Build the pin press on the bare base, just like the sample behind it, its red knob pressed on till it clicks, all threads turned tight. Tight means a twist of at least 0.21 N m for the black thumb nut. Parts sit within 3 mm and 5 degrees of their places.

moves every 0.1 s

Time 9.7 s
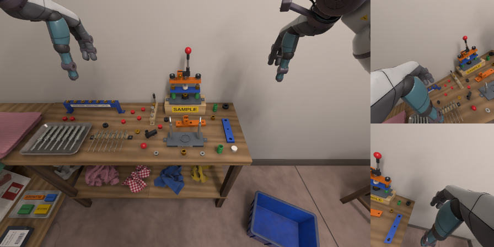C546 R577566378499600500526500597087t522502655i534609655m509612654e650559283 L426553359499600501505501400088t522498655i534391655m509388654e343550272 E500546

R489553538501522499500t500501498i500490500m500489500 L507552512501498500500t500499498i500511500m500511500e499519494
R489551539501523499500t500505499i500495500m500495500 L506550512501498499500t500495499i500511500m500510500
R488552539501523499500t500508500i500496500m500495500e473509528 L506551512501498500500t500492500i500510500m500510500
R488554539501524499500t500510500m500495500e475496528 L506551512501497500500t499490500i500505500m500510500e504526498
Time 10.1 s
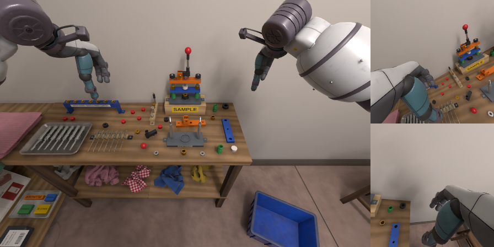C546 R572587394500600500555500584073t522508654i534601655m509603655e639567294 L428574365499600502507502400068t522492654i534405655m509401655e343558271 E500546

R489552540502524499500t500502500i500498500m500498500e475487529 L507551512501497500500t500489500i500503500m500505500
R489551540502523499500t500512500i500493500m500493499e470488531 L506551512501497499500t500490500m500504500
R489552539501523499500t500501500i500501500m500499500e465490533 L506551512502498500500t500501500m500501500
R490551539501522499500t500503500i500502500e460497533 L506550512502497500500t500493499i500505499m500506499
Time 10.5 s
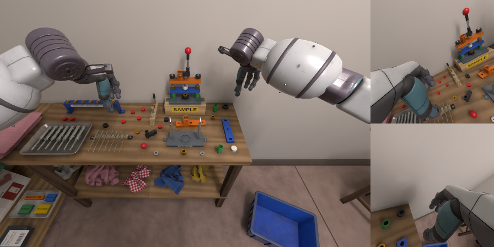C546 R568608409501600500578499562062t522516654i534598655m509599654e627562306 L431595369499600503511503401057t521484654i534407655m509407654e345568271 E500546

R490552539501521499500e456501532 L506551512t500499500i500501500m500501500
R490552540501518500500e452504530 L506551513501497500500t500495500i500499500m500499500
R490550539501516500500 L506550513t500497500
R491549535501513499500 L506551512501498500500
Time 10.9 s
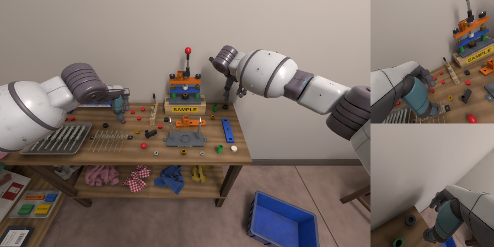C546 R564629425501600500591499541064t522516654i534600655m509600654e607564318 L433615374499600504514504401051t522478653i534407654m509407654e349577271 E500546

R492547530502510499500 L505551512501498500500
R494536521502506499500 L506551512502498500500e510522502
R497525511 L506549512502498500500e510520502
R500513503 L506542510
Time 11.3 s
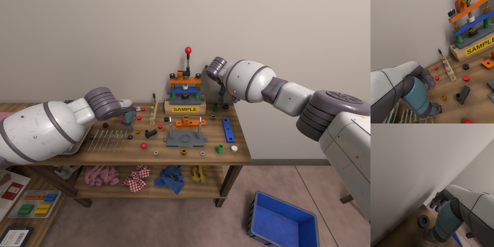C546 R562643432502600500594498535064t522516654i534600655m509600654e593570323 L435636379499600505517505402050t522477653i534407654m509407654e353585272 E500546

L505532507501499500500
L502519504
hold
hold
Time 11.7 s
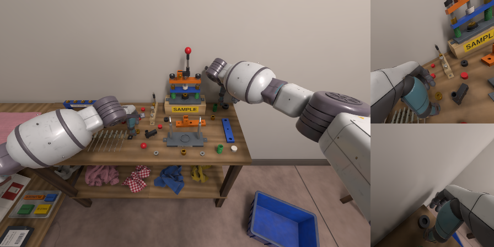C546 R562643432502600501594498535064t522516654i534600655m509600654e593571323 L436643381498600505518506402050t522477653i534407654m509407654e356590273 E500546

L500499500
hold
R498504502t500503500i500496500m500496500
R495509505t500504500i500495500m500495500
R493513506t500505500i500495500m500495500
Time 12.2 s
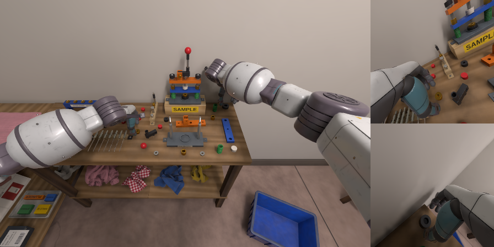C546 R561644433502600501594498535058t522518654i534597655m509597654e591572324 L436642381498600506518506402050t522477653i534407654m509407654e355590273 E500546

R494513506t500504500i500495500m500495500
R497513504t500504500i500495500m500495500
R499512501500500501500t500504500i500495500m500495500
R500509500t500504500i500495500m500495500
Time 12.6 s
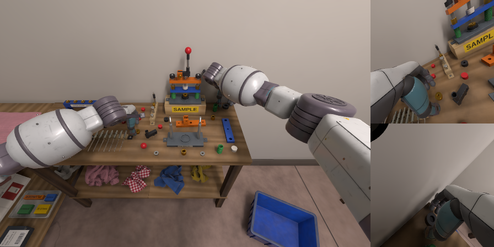C546 R560650435502600501594498535047t522523654i534590655m509590654e587574325 L436643381499600506518506402050t522477653i534407654m509407654e356590272 E500546

Rt500505500i500495500m500495500
Rt499505500i500495500m500495500
Rt499505500i500495500m500501500
Rt500505500i500495500
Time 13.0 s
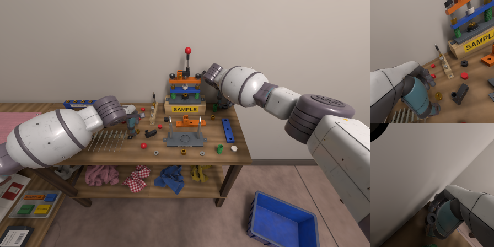C546 R560651435501600501594499535036t521529654i534584655m509586655e586574324 L436642381499600506518506402050t522477653i534407654m509407654e356590273 E500546

Rt500506500i500495500
Rt500501500i500494500
Rt500504499i500498500m500498500
Rt501509498i499497499m500495499
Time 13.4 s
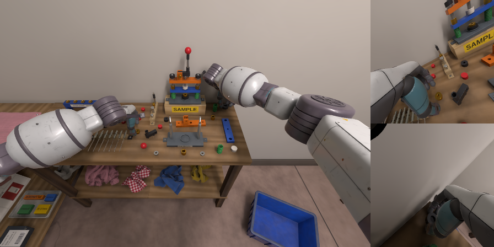C546 R560650435501600501594499535033t521531654i534580655m509588655e586574324 L436643381499600506518506402050t522477653i534407654m509407654e356590273 E500546

Rt501515496i499495498m500493498
Rt501514496i499493497m500494498
Rt501515497i499492498m500493498
Rt501510498i499493499m500494499
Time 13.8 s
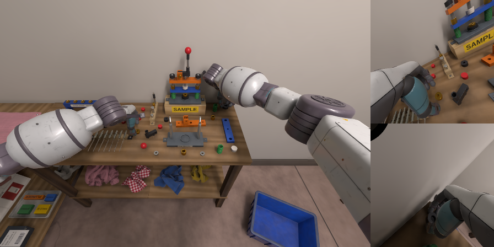C546 R560651435501600501594499535028t522534653i534580654m509586654e586574324 L436643381499600506518506402050t522477653i534407654m509407654e356590272 E500546

R500498500
R500492500i499494498
R500483499t500511497
R498469493500498500500
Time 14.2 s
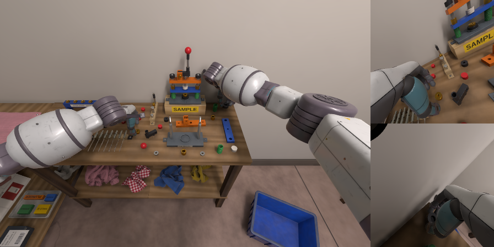C546 R560648434501600501594499535028t522534653i534580655m509586655e588573324 L436643381499600506518506402050t522477653i534407654m509407654e356590272 E500546

R496458486500496500500
R490449475500489500500t501513497i499493498m500494498
R485447466500482500500t501515496m500493497
R478450460500477499500t501516496i499492498m500492497
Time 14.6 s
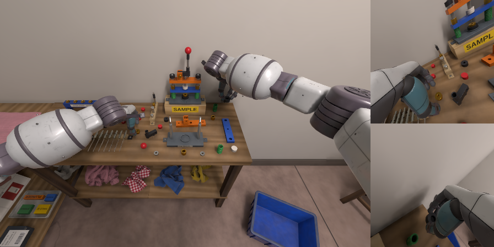C546 R556629426501600502588498548028t521534653i534579654m509585654e602565321 L436643381499600506518506402050t522477653i534407654m509407654e356590272 E500546

R473456460499474499500
R466464462499472500500e530486486
R463471465499472500500e523491488
R460478469499472500500
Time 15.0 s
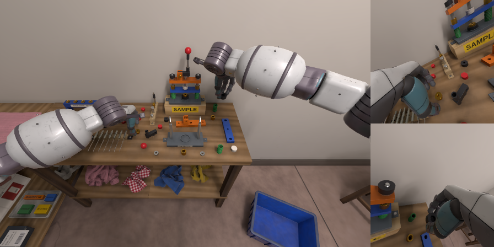C546 R543614411502600504565496576028t521534653i534579654m509585654e615559316 L436643381499600506518506402050t522477653i534407654m509407654e355590273 E500546

R458484472499472500500
R456490474499472500500
R455496474500472501500
R455502474500472501500
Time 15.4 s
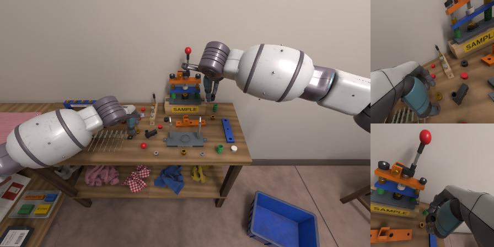C546 R526609399502600504531496595028t521534653i534579654m509585654e618557314 L436643381499600506518506402050t522477653i534407654m509407654e356590273 E500546

R456508472500472501500
R458515471500472500500
R461522469500472501500
R466532466500472501500
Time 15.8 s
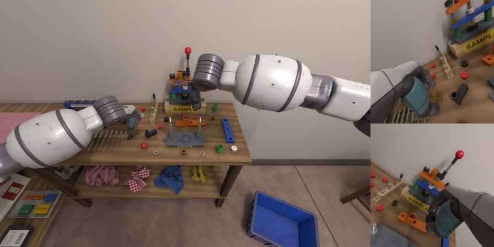C546 R509615388500600505493495600028t521534653i534579654m509585654e618559313 L436643381499600506518506402050t522477653i534407654m509407654e356590273 E500546

R471541464500472501500
R477550466500474501500
R483554471500477501500
R490549480499483501500
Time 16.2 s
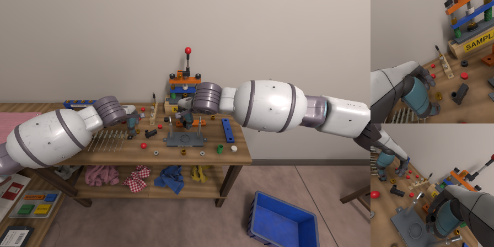C546 R500633374499600505459495591028t521534653i534579654m509585654e620568310 L436643381499600506518506402050t522477653i534407654m509407654e356590273 E500546

R496538490499489501500
R499521497500495501500
hold
hold
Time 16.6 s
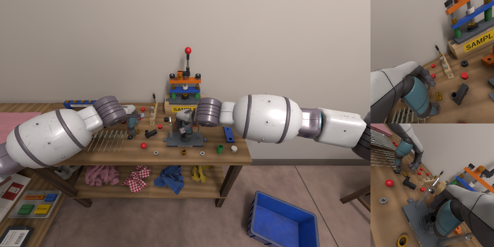C546 R499643371498600505450495586028t521534653i534579654m509585654e621572308 L436643381499600506518506402050t522477653i534407654m509407654e355590272 E500546

hold
R499501496498500498500
R498501492497500497500
hold
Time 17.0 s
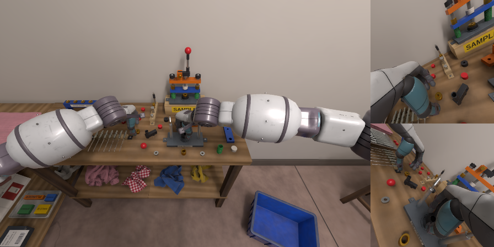C546 R498644370500600502450498586028t521534653i534579654m509585654e620572309 L436643381499600506518506402050t522477653i534407654m509407654e355590272 E500546

hold
R501499500
hold
hold
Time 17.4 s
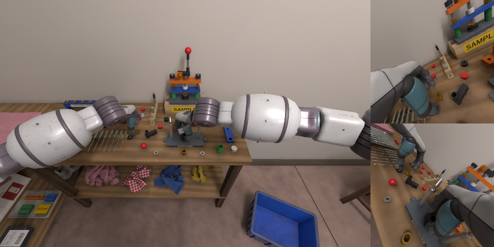C546 R498644369500600502450498587028t521534653i534579654m509585654e620572309 L436643381499600506518506402050t522477653i534407654m509407654e355590273 E500546

R500503500501499499500
R500506500501500498500
R500508499
R500506500
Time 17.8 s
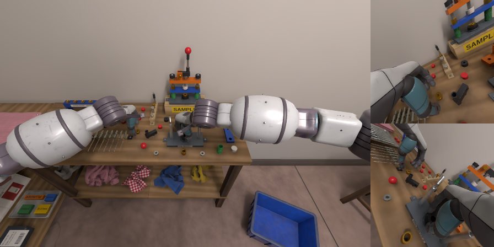C546 R498645369502600503450498586028t521534653i534579654m509585654e619573309 L436643381499600506518506402050t522477653i534407654m509407654e356590272 E500546

R500504500
hold
hold
hold
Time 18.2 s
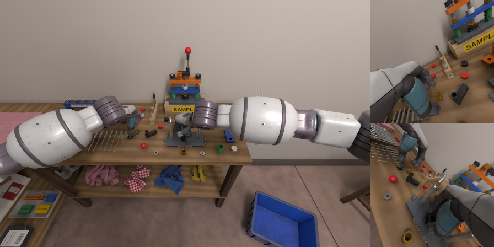C546 R498647369502600503450499586028t521534653i534579654m509585654e619573309 L436643381499600506518506402050t522477653i534407654m509407654e356590273 E500546

R500501500t501508499i499496499m500496499 L504508501t500497500i500503500m500503500
Rt499500500i500499500m500499500 L508516502499500500500t500495500i500504500m500505500
Rt500499500i500501500m500501500 L508520501i500504500
L504515501t500496500i500504500m500505500
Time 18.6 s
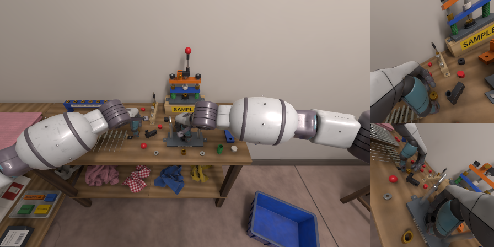C546 R498647369502600503450498586031t521531653i534580654m509586655e619573309 L438648381498600505518505402042t522473653i534411654m509411654e358592273 E500546

Ri500502500m500501500 L500509500t500496500i500504500m500505500
Rt500500499i500502500m500502500 Li500504500m500505500
Rt500496500i500506500m500505500 L500500500t499496500i500504500m500505500
R501498500t500491500i500511500m500508500 Lt499496500i500504500m500505500
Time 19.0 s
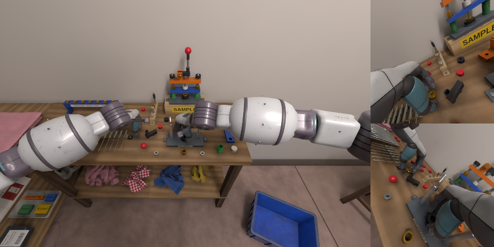C546 R498647369502600503450499586038t521529653i534585655m509590655e619573309 L438650381499600505518505402031t521469653i534416654m509418654e358594273 E500546

R501491499m500506500 Lt500496500i500504500m500505500
R502482496500500501500t500496500m500502500e506488500 Lt500496500i500504500m500505500
R508475485498501504500m500499500 Lt500496500i500504500m500505500
R516472473497502507500m500498500 Lt500496500i500504500m500505500
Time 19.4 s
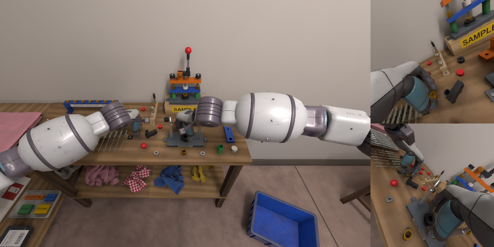C546 R501639365499600501451498587049t521523653i534592655m509594655e622570308 L439650381499600505518505402021t522464653i534421654m509424655e359593273 E500546

R525471461495503511500 Lt500499500i500504500m500505500
R531472455494505514500 Lt500501500i500505500m500499500
R536478459494505514500 Li500505500
R538486468494505514500 Li500502500
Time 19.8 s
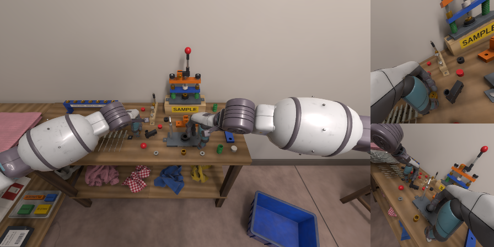C546 R512629349481598496457495590049t521523653i534592655m509593655e640567292 L438650381499600505518505402021t521466654i534426655m509424655e358594273 E500546

R542498483494504513500e542489449 Lt500492498m500504499
R546508497495504513500e536488451 Lt501488498i499502499m500506499
R552516510495504513500 Lt501492499i499502499m500505499
R555520517496504512500 Lt501492498i499504498
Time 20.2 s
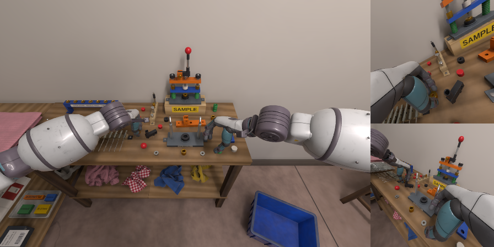C546 R530632348463593491463495593049t521523653i534592655m509593655e656563272 L438650381499600505518505402017t522463653i533425655m509426655e358593273 E500546

R548518517497502508500 Lt500491498i499505498m500505498
R534513513
R517506508
hold
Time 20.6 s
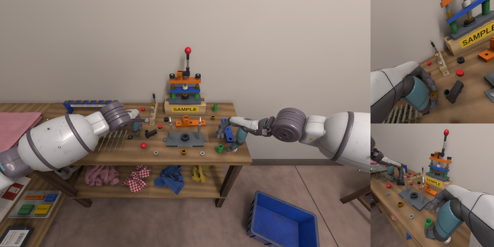C546 R542636353459590490464494593049t521523653i534592655m509593655e660560264 L438650381499600505518505402017t522463653i533425654m509426655e358593273 E500546

R500501500
hold
hold
L501492500
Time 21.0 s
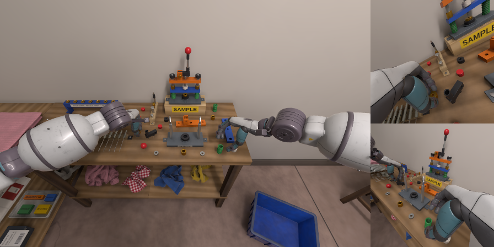C546 R542636353459591490464495593049t521523653i534592655m509593655e660560264 L438650381498600505518505402017t522463653i533425654m509426655e358593273 E500546

L503482499e498491504
L511469497500503500500t500490497e498488508
L520461494500506500500e501487511
L531453491500511500500t500489497i499505499m500505498e504487515
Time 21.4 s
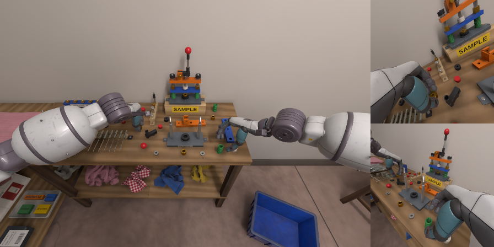C546 R542637353459591489464495593049t521523653i534592655m509593655e660561264 L444637380499600505512505401016t522462653i533425654m509426655e358590276 E500546

L537446491500514501500t500488497i499506498m499506497e506484519
L541445489500517501500t500487497i499507498m499507497e507484521
L542445489500519500500t500487496e509483523
L543446489500521500500e510483523
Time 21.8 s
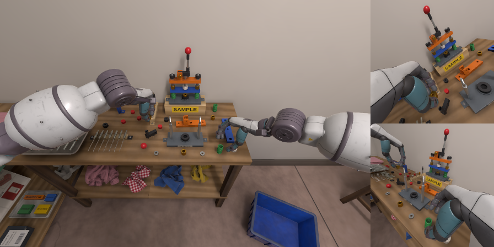C546 R542637353459591489464495593049t521523653i534592655m509593655e660560264 L460615376499600506488506401015t522461653i533425654m508427654e360583284 E500546

L543447489500522500500e513482525
L544450489500521500500e515482526
L543459489500520500500
L537476492500516500500
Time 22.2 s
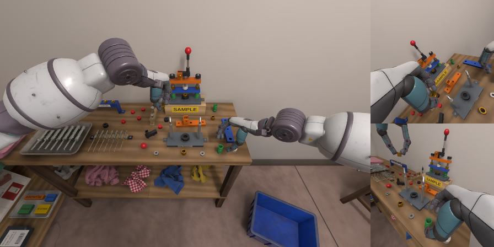C546 R542637353459591489464495593049t521523653i534592655m509593655e660560264 L478596371500600507461506408015t522461653i533425654m508427654e366577294 E500546

L531496496500513499500
L529521499500513499500
L528541502500516499500
L528556503500518500500t499490497i499506498m500506497e511523499
